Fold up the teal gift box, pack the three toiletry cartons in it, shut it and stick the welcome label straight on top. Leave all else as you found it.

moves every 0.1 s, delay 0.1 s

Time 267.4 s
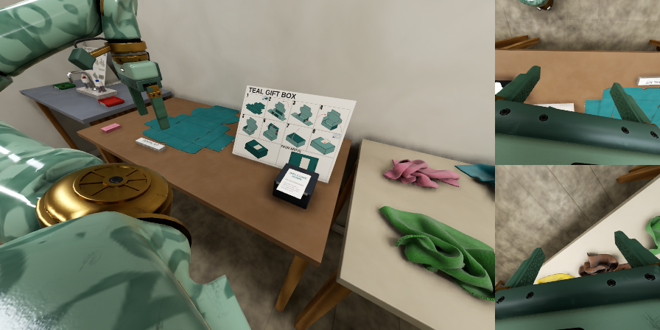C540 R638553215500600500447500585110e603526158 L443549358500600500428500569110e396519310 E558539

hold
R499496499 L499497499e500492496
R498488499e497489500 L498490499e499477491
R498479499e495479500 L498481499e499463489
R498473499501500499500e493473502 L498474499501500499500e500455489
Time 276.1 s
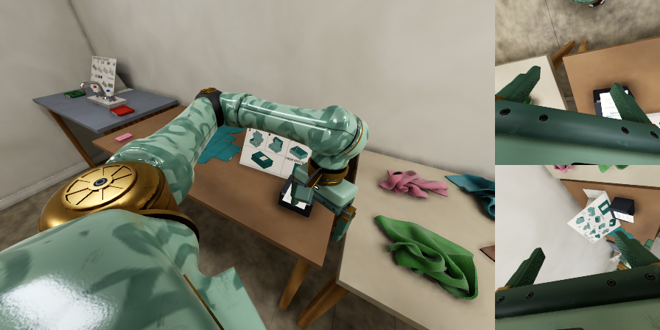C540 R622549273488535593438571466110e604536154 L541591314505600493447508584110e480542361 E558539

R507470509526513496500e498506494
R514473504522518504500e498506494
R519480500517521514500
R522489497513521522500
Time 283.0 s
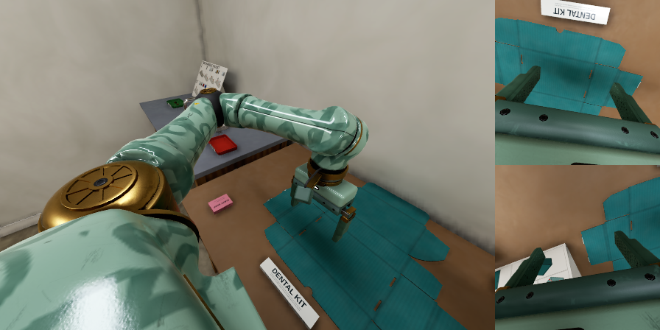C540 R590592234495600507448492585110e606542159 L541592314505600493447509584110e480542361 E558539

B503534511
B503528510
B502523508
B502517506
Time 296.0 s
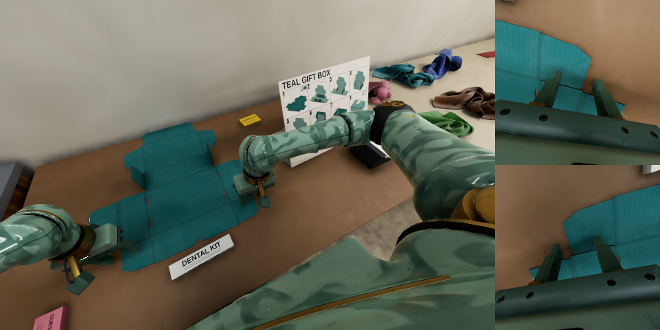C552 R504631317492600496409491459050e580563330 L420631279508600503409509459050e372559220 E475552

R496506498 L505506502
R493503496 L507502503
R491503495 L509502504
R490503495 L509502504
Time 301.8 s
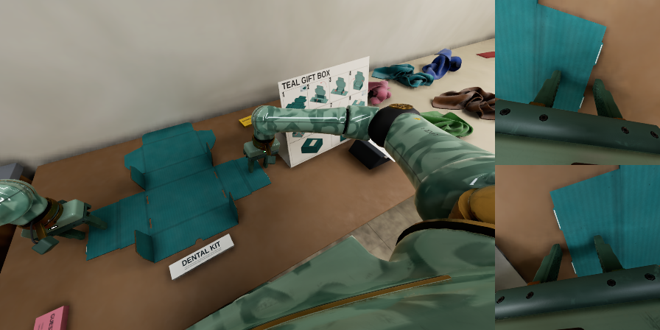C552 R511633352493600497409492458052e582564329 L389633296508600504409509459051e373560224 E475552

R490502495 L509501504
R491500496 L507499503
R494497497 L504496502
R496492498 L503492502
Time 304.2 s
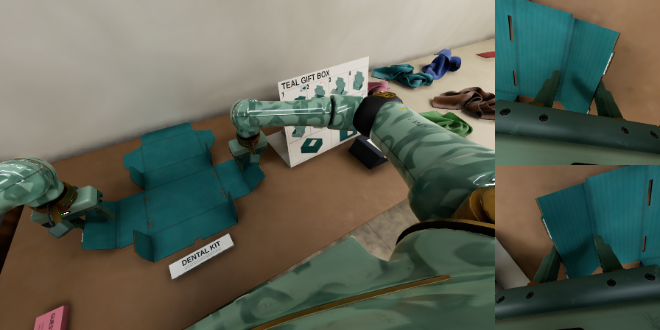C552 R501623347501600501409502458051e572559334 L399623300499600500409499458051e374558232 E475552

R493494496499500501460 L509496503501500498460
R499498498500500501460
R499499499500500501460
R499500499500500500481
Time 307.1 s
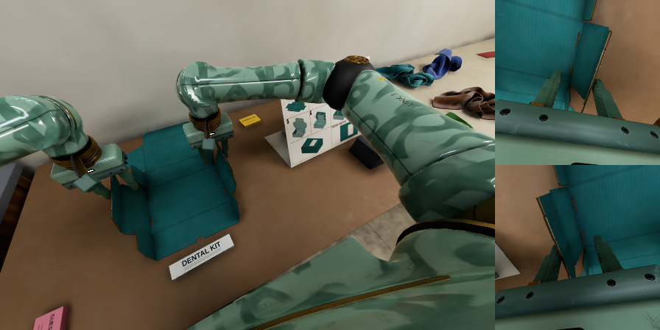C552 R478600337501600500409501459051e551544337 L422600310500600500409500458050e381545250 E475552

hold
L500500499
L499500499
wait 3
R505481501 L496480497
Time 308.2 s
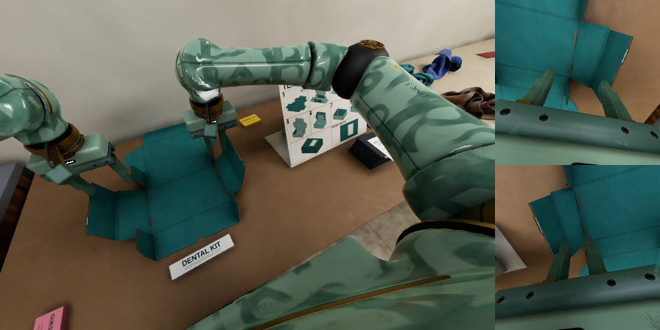C552 R481591336500600501409500458010e554538338 L421592310500600501406500466085e380541250 E475552

R512509470 L521527511500536500500
R512507469 L521526509501536500500
R513507468499500500500 L521526508501536500500
R512508469 L521526509501536500500
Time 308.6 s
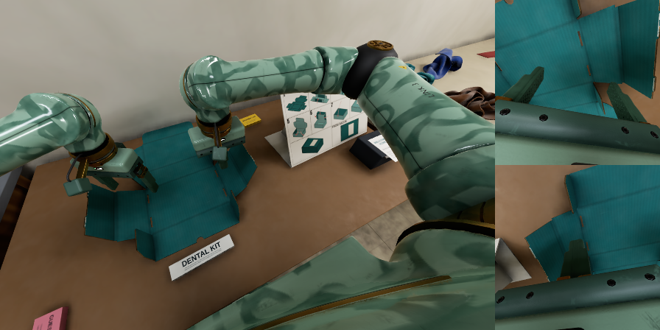C552 R486594323500600501409501459000e557539337 L429602314500600500401500517100e385551256 E475552

R512509470 L521526509501535500500e518528511
R512510470 L521526509501535500500e519528510
R512511470 L521526509501536500500e520527509
R510515472 L521526509501536500500e521525508
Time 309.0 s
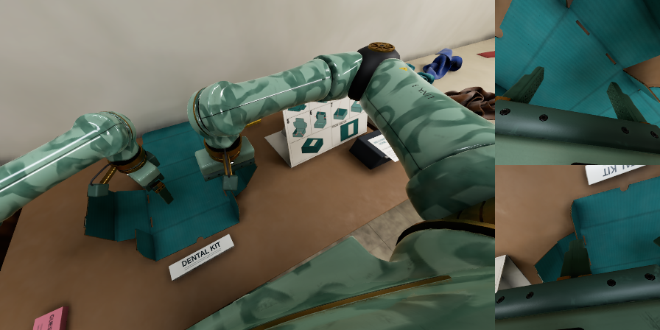C552 R491598311500600500409500459000e559539337 L438614317500600500423500563100e393562261 E475552

R509520475e497517499 L519526508501534500500
R508525480 L512529505501521500500
R507528484 L505531502501508500500
R505530489 L501525500
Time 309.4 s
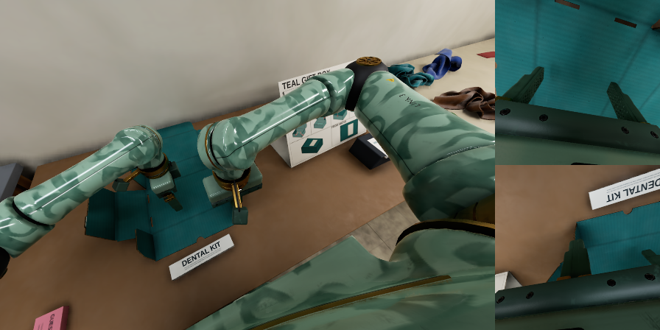C552 R495606301500600500409500459000e557546337 L445625321500600499458501591100e401572263 E475552

R503532491 L499516499
R503532493 L499510499
R503530494 L500508500
R502519496 L500508499
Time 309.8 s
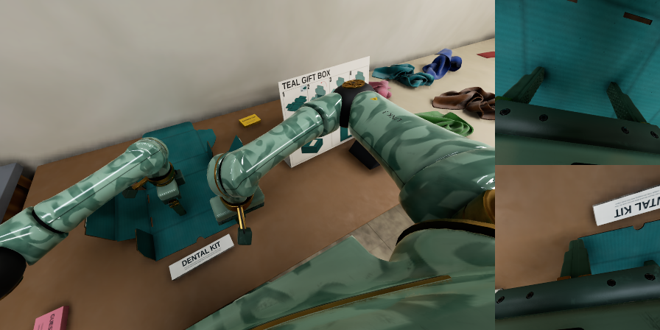C552 R496620297501600500409500459000e557556336 L446633321500600500459500591099e403576262 E475552

hold
hold
hold
hold
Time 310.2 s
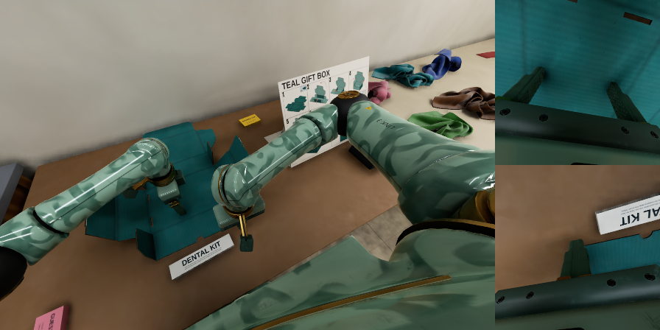C552 R497624296500600500409500459000e557560335 L446633321500600501459499591099e403576263 E475552

hold
R500500502
hold
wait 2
R499506506e504508498 L500510499
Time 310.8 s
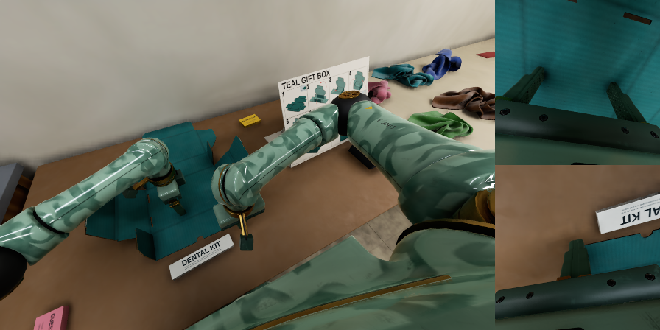C552 R497624296500600500409500459000e558560335 L446633321500600501459499591099e403576263 E475552

R498511512500499500500 L500512499
R498504513 L500513499
R497492510
R496485509
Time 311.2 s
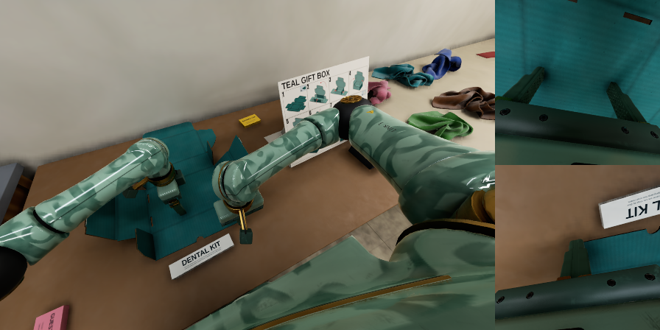C552 R496626300500600500409500458000e559562335 L446633322500600501459499591099e403576263 E475552

R496483510
R494482514
R493482517
R490483521
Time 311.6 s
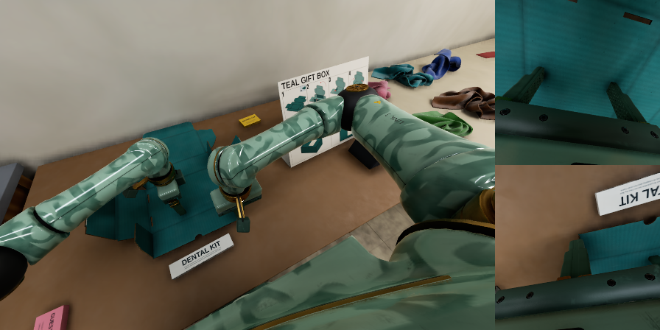C552 R495619304500600499409500458000e559557336 L445633322500600501459499591099e403576263 E475552

R500504499500500500500 L499501502500500500500
R504511492
hold
hold
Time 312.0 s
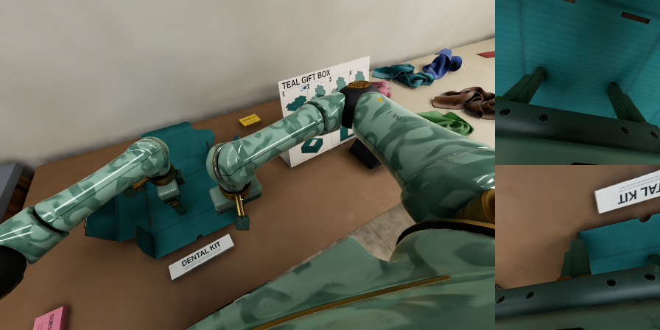C552 R495618303501600499409500458000e559555336 L445632322499600500459499591100e403576263 E475552

hold
L500504500
R499501502 L500507500
R497497505501499500500 L500510500
R495492510502499501500 L500511500
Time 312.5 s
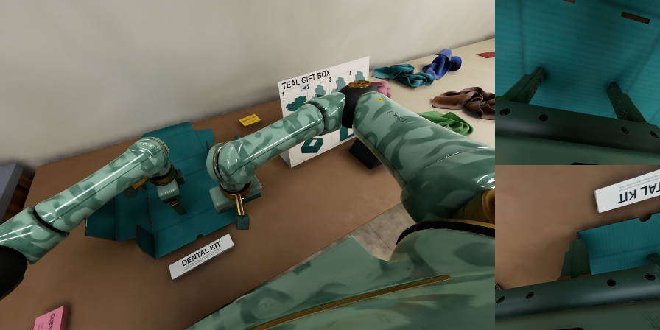C552 R495618303501600499409500458000e559555336 L445633322499600501459499591100e403576263 E475552

R494489514 L500512500
R493488516
R492489519
R490490521
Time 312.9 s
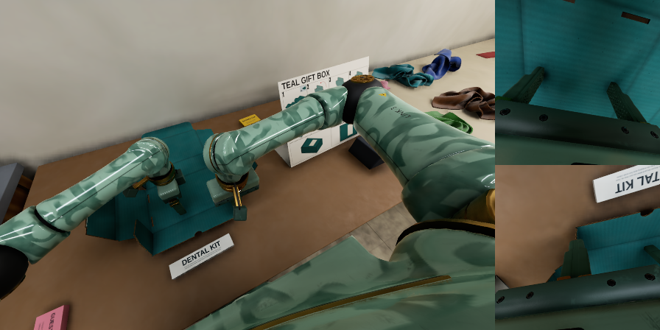C552 R493614308500600500410500457000e559552337 L445633322499600501459499591100e403576263 E475552

R490492523
R490495523
R490498523
R489500523e496503500
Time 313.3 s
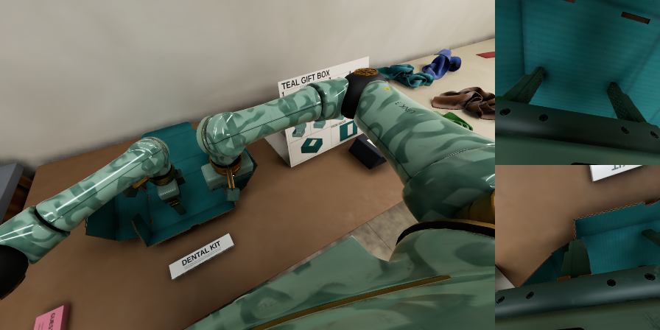C552 R489611315500600500410500457000e559549337 L445633322499600501459499591100e403576263 E475552

R489502523e495505499
R490505522e495506499
R490507521
R491510519
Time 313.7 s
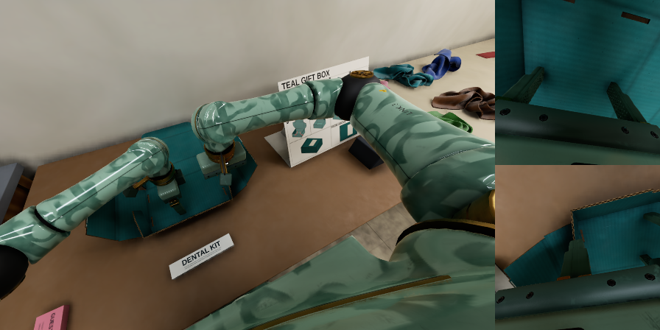C552 R485611324500600500410500457000e557551337 L445633322499600501459499591100e403576263 E475552

R491512516
R493514512
R495512506
R498507502
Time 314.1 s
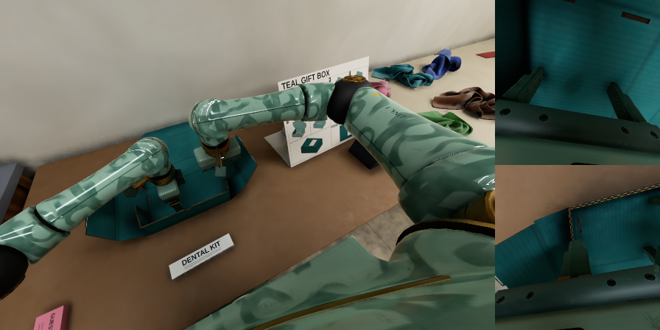C552 R482614331500600501410500457000e554553337 L445633322499600501459499591100e403576263 E475552

R497490506
R494474514500500500500
R486475530503500501500
R480489542504500502500
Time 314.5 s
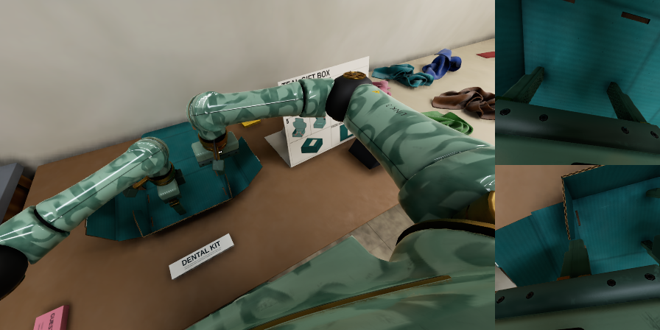C552 R480609334500600501410500457000e553550337 L445633322499600501459499591100e403576263 E475552

R477498549505500502500
R477500551505500503500
R477500551505500503500
R477501551506500503500
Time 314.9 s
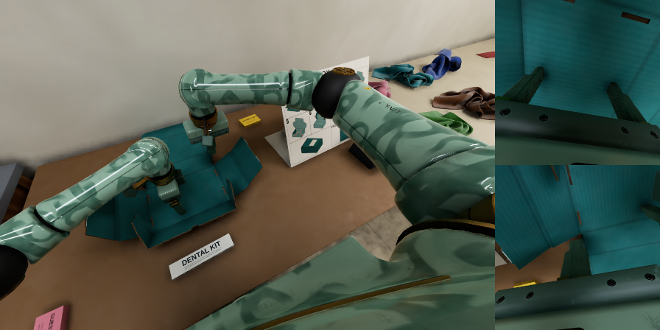C552 R472606352497600507410500457000e545549336 L445633322499600501459499591100e403576263 E475552

R476501551506500503500
R477503549506500503500
R481517540505500502500
R486533529504500502500
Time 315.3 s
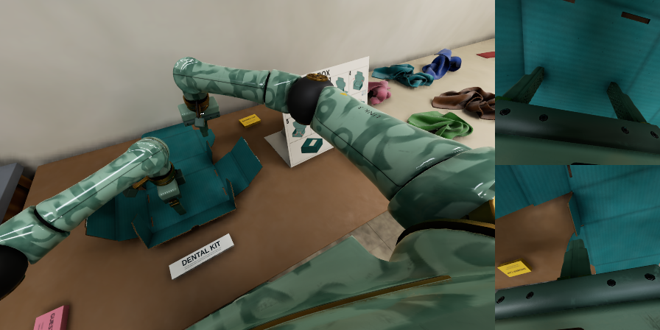C552 R463606372493599514410500457000e531550333 L445633322499600501459499591100e403576263 E475552

R492546517503500501500
R496548508
R498533503
R499514502
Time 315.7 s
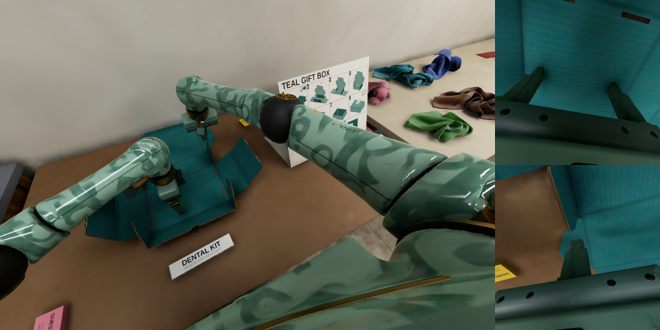C552 R459622380492598517410500457000e518557325 L445633322499600501459499591100e403576263 E475552

hold
R499502501
hold
hold
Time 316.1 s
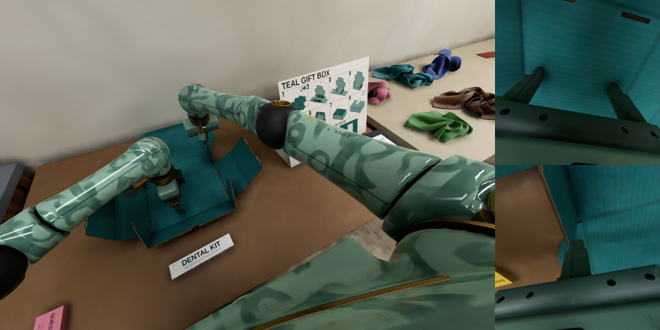C552 R459625380492598518410500457000e517558324 L445633322499600501459499591100e403576263 E475552

R499503501
hold
R499503501
hold
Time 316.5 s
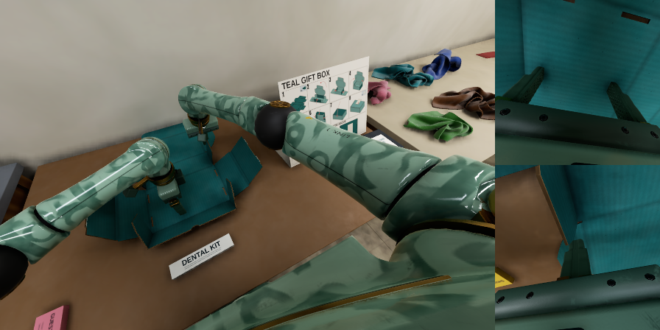C552 R459626380492598518410500457000e517559324 L445633322499600501459499591100e403576263 E475552

hold
hold
R501505499 L500513500
R502507496
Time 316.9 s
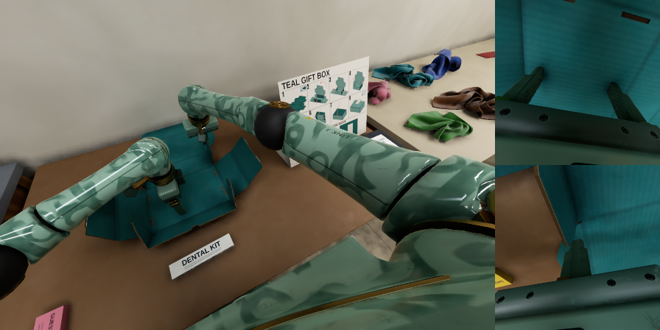C552 R459626380492598518410500457000e517559324 L445633322499600501459499591100e403576263 E475552

R503500494 L500514500
R503490494
R504484493
R505483492
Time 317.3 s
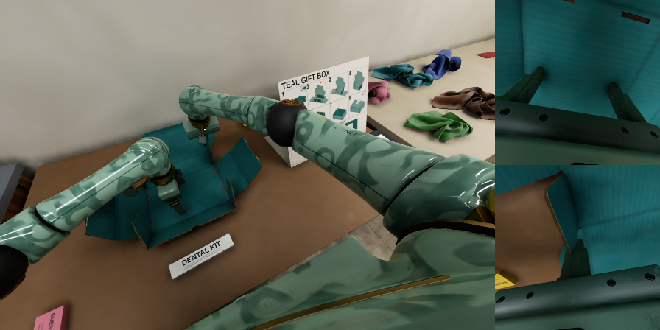C552 R460624377492598518410500457000e523560327 L445633322499600501459499591100e403576263 E475552

R506484491
R506485489
R507486488
R507488485
